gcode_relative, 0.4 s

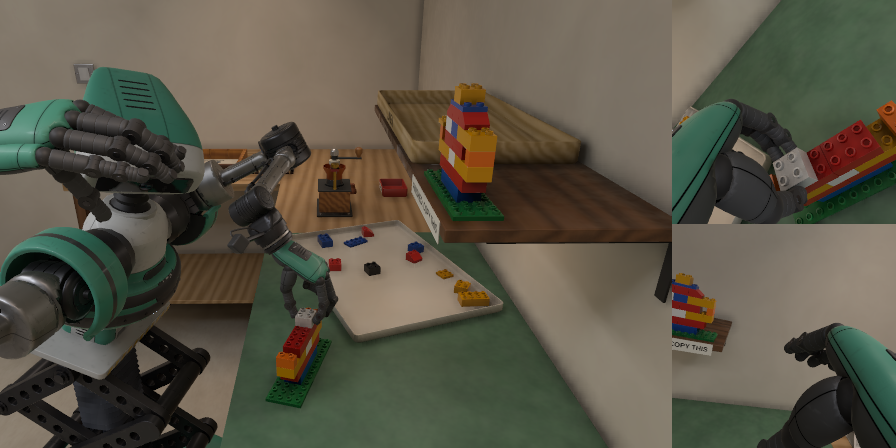R 405 -441 464, 58 42 -70, 80 -12 58, 96, tips 15 -12 123, 21 106 124, 4 106 125, -13 107 122, -28 104 102. L 479 -77 101, 0 0 -100, -100 6 0, 30, tips 16 -24 125, 25 -69 125, 7 -69 125, -10 -43 56, -22 -42 51. Base. Camera 683 -865 621, -17 91 -39, 98 19 1

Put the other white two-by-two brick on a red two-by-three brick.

T2 G91 G1 X12.3 Y29.2 Z31.1 A0.0 B0.0 C-2.5 S41.5
T2 M100 (thumb) 0.2 7.8 0.3
T2 M100 (index) -0.8 -6.0 0.2
T2 M100 (middle) 0.0 -7.1 0.3
T2 M100 (ring) 0.1 2.2 4.1
T2 M100 (little) -0.3 1.0 3.0
